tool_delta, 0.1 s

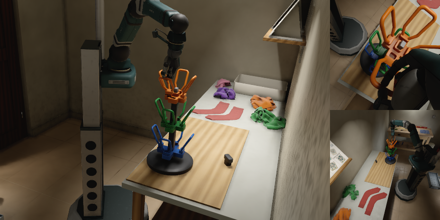R 25 389 1247, -34 82 -46, 37 57 73, 0, tips 18 35 106, 20 54 108, 7 45 63. Base. Camera 1727, 3 39 92, 100 -7 0

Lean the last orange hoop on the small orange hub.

R492512513500501501500t500506498i500493495m500500500 B500500500
